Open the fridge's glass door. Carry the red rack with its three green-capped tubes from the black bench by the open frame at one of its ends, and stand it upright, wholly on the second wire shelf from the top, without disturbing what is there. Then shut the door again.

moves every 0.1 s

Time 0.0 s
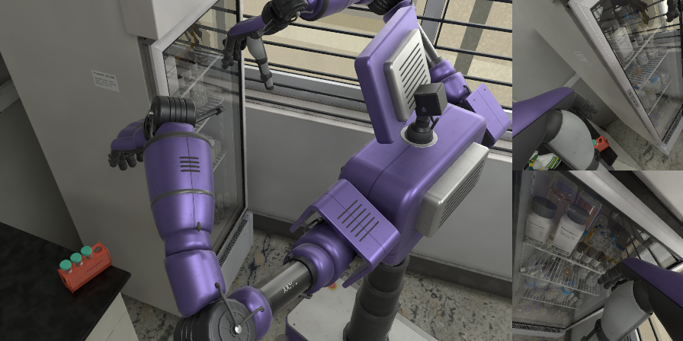C544 R494720606500600500426500567168t526482716i537682718m507683719r478684713l451681680e618670653 L436727489500600500574500432168t526519716i537318718m507317719r478316713l451319680e491699353

R502499499 L502500499
L502498498
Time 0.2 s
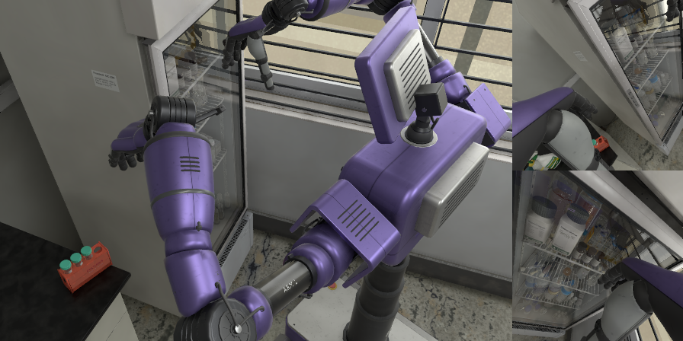C544 R494720606500600500426500567168t526482716i537682718m507683719r478684713l451681680e618670653 L436727489500600500574500432168t526519716i537318718m507317719r478316713l451319680e491699353

hold
Re493510501 Le498488510
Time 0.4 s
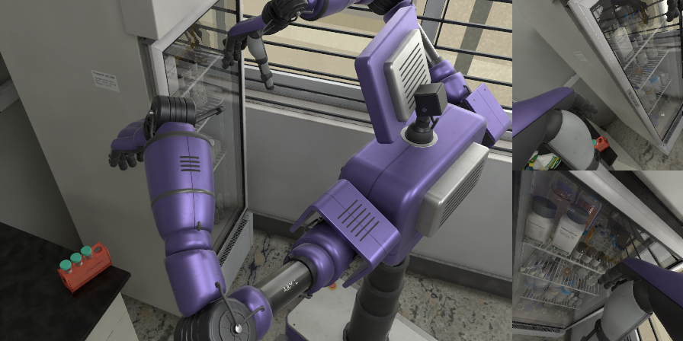C544 R494720606500600500426500567168t526482716i537682718m507683719r478684713l451681680e618670653 L436726489500600500574500432168t526519716i537318718m507317719r478316713l451319680e491699353

hold
Re493513500 Le500489511
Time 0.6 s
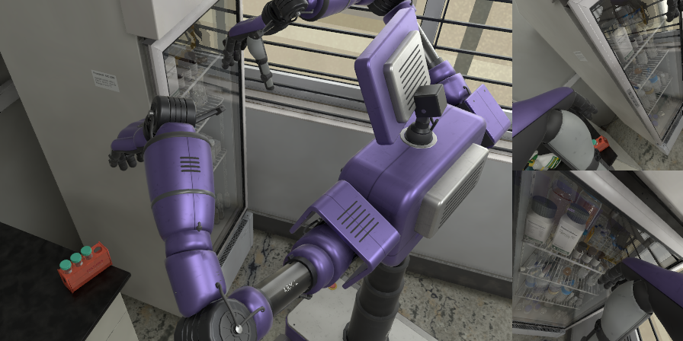C544 R494720606500600500426500567168t526482716i537682718m507683719r478684713l451681680e618671653 L436726489500600500574500432168t526519716i537318718m507317719r478316713l451319680e491699353

Re493514500 Le501489511
R502499498e493515500 L502499498e500490512
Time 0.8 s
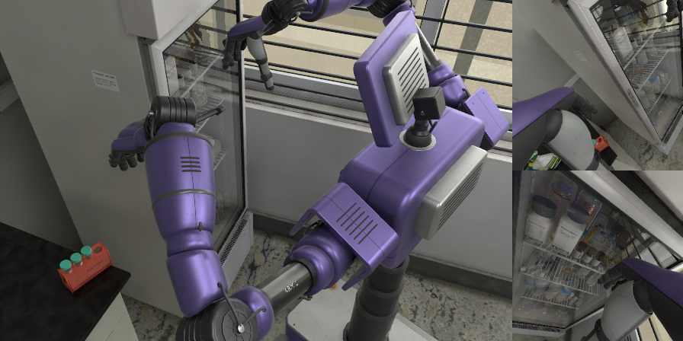C544 R494720606500600500426500567168t526482716i537682718m507683719r478684713l451681680e618672652 L436727489500600500574500432168t526519716i537318718m507317719r478316713l451319680e491700354

Re493514499 Le500491512
Re493515499 Le500492512
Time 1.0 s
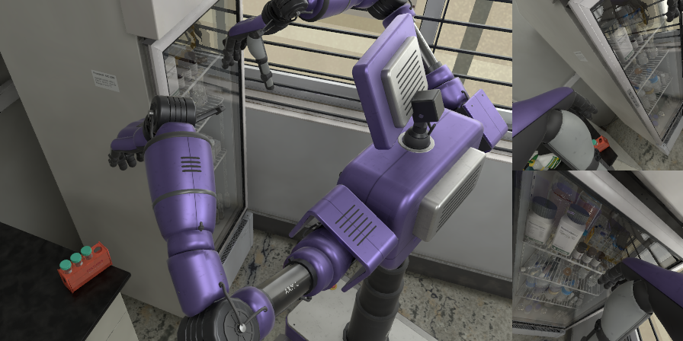C544 R494720606500600500426500567168t526482716i537682718m507683719r478684713l451681680e618673652 L436726488500600500574500432168t526519716i537318718m507317719r478316713l451319680e492701354

Re493517499 Le500493513
Re493517499 Le500494513
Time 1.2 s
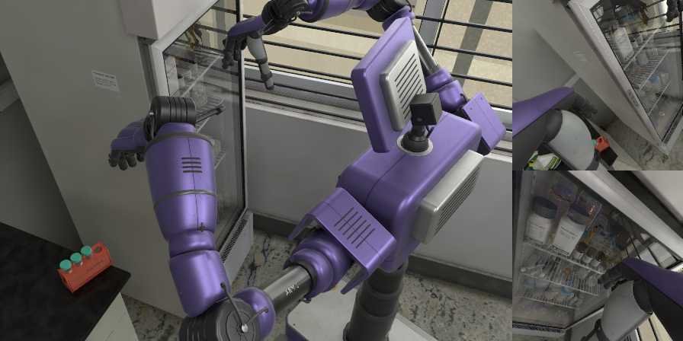C544 R494720606500600500426500567168t526482716i537682718m507683719r478684713l451681680e618675651 L436726488500600500574500432168t526519716i537318718m507317719r478316713l451319680e493702355

Re492519498 Le500495514
R501497499e492519498 Le501495514
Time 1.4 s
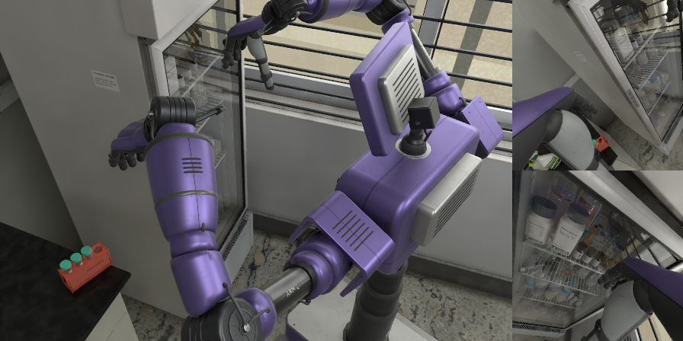C544 R494720606500600500426500567168t526482716i537682718m507683719r478684713l451681680e617678650 L436726489500600500574500432168t526519716i537318718m507317719r478316713l451319680e493703356

Re492519497 Le501496515
Re492519497 Le500497515
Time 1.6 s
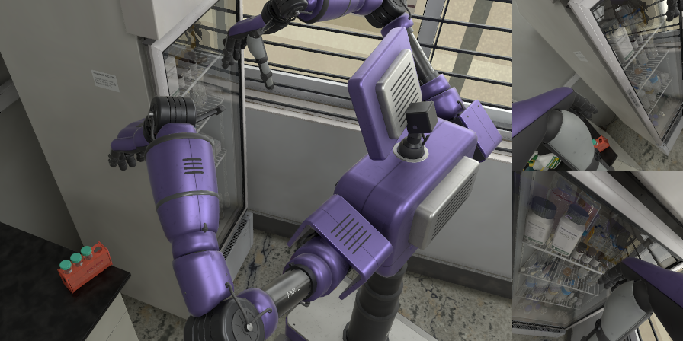C544 R495719606500600500426500567168t526482716i537682718m507683719r478684713l451681680e617680649 L436726488500600500574500432168t526519716i537318718m507317719r478316713l451319680e494704357

Re492520497 Le500498516
Re491520496 L501498499e500499516
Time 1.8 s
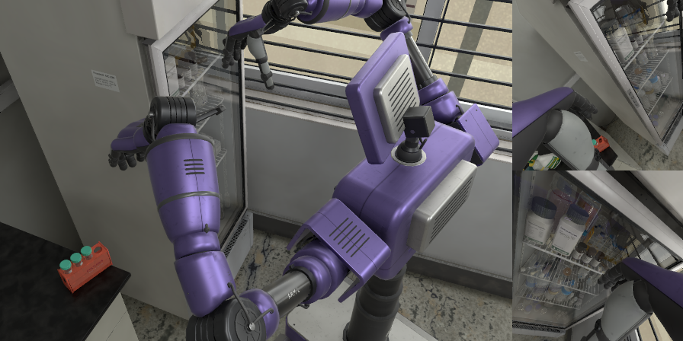C544 R494719606500600500426500567168t526482716i537682718m507683719r478684713l451681680e617683647 L436726488500600500574500432168t526519716i537318718m507317719r478316713l451319680e495706358

Re491521496 Le499500517
Re491521496 Le499500517
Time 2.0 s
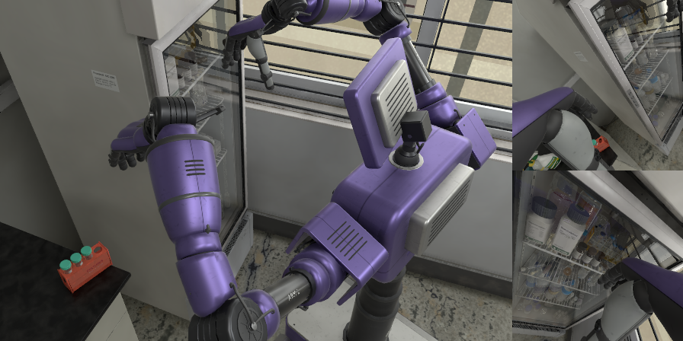C544 R494719606500600500426500567168t526482716i537682718m507683719r478684713l451681680e617686646 L436726488500600500574500432168t526519716i537318718m507317719r478316713l451319680e496708359

Re491521496 Le499500517
Re491521496 Le499501517
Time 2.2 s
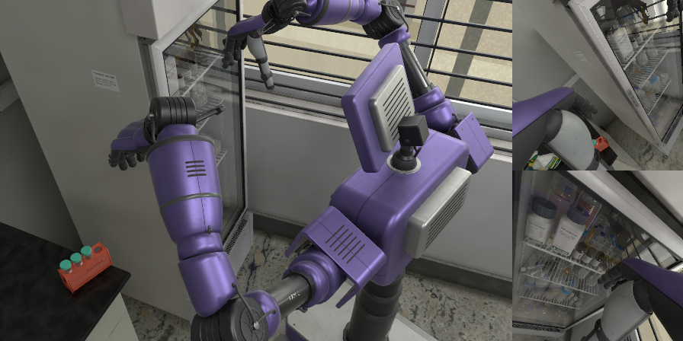C544 R494719606500600500426500567168t526482716i537682718m507683719r478684713l451681680e616689644 L436726488500600500574500432168t526519716i537318718m507317719r478316713l451319680e496710361

Re490521495 Le499501517
Re490521495 Le498502518
